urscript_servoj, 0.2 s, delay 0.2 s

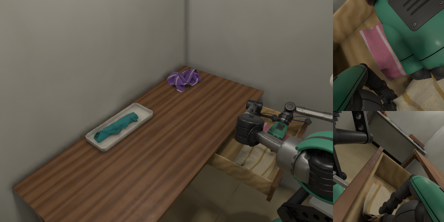R joints 11 41 -20 101 95 -81 -86, 351 -145 726, -8 31 -95, -21 92 32, 0, tips 12 36 125, 22 46 124, 8 50 126, -10 43 56, -22 42 51. L joints 86 -5 -108 58 90 -58 -12, 472 -119 728, -9 41 -91, -20 89 42, 0, tips 13 -38 125, 22 -49 125, 5 -50 126, -10 -43 56, -22 -42 51. Torso joints 221. Base. Camera -35 811 1708, 62 -47 -62, -63 -78 -4
servoj([0.1998, 0.7140, -0.3498, 1.7594, 1.6528, -1.4200, -1.5019]) # right
rq_move(255) # right
set_thumb([0.012, 0.036, 0.125]) # right
set_index([0.022, 0.046, 0.124]) # right
set_middle([0.008, 0.050, 0.126]) # right
set_ring([-0.010, 0.043, 0.056]) # right
set_little([-0.022, 0.042, 0.051]) # right
servoj([1.4988, -0.0927, -1.8766, 1.0198, 1.5659, -1.0048, -0.2151]) # left
rq_move(255) # left
set_thumb([0.013, -0.038, 0.125]) # left
set_index([0.022, -0.049, 0.125]) # left
set_middle([0.005, -0.050, 0.126]) # left
set_ring([-0.010, -0.043, 0.056]) # left
set_little([-0.022, -0.042, 0.051]) # left
set_torso([0.221])
set_base([0.000, 0.000, 0.0000])

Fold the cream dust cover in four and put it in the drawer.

servoj([0.2081, 0.7108, -0.3474, 1.6720, 1.6622, -1.4345, -1.5828]) # right
set_thumb([0.019, 0.068, 0.110]) # right
set_index([0.019, 0.034, 0.119]) # right
set_middle([0.004, 0.036, 0.117]) # right
set_ring([-0.011, 0.042, 0.056]) # right
set_little([-0.021, 0.041, 0.051]) # right
servoj([1.3813, -0.1876, -1.7708, 0.8299, 1.4603, -1.0414, -0.2980]) # left
set_thumb([0.018, -0.068, 0.110]) # left
set_index([0.019, -0.034, 0.119]) # left
set_middle([0.005, -0.035, 0.117]) # left
set_ring([-0.011, -0.043, 0.056]) # left
set_little([-0.021, -0.041, 0.051]) # left
set_base([0.000, 0.000, -0.0003])
